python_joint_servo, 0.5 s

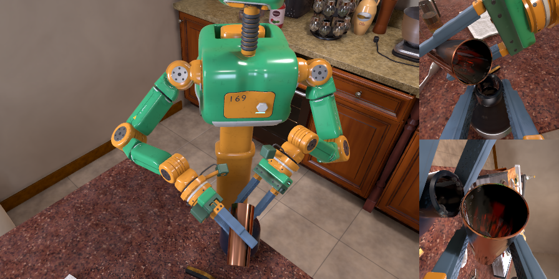R joints 36 44 -42 111 -122 37 -77, 477 -38 1078, 63 68 -37, 43 10 90, 48. L joints 30 18 -37 126 -141 79 4, 392 -42 1061, 47 -65 -60, -82 -58 -1, 37. Torso joints 892. Camera 846 -128 1695, -75 2 -66, 3 100 0
right.servo_j([0.624, 0.773, -0.740, 1.940, -2.124, 0.639, -1.340])
right.gripper.move(0.048)
left.servo_j([0.528, 0.321, -0.644, 2.193, -2.456, 1.385, 0.076])
left.gripper.move(0.037)
torso.move(0.892)

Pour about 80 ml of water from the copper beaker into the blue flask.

right.servo_j([0.624, 0.773, -0.740, 1.940, -2.125, 0.638, -1.341])
right.gripper.move(0.038)
left.servo_j([0.533, 0.319, -0.646, 2.187, -2.454, 1.393, 0.078])
left.gripper.move(0.027)
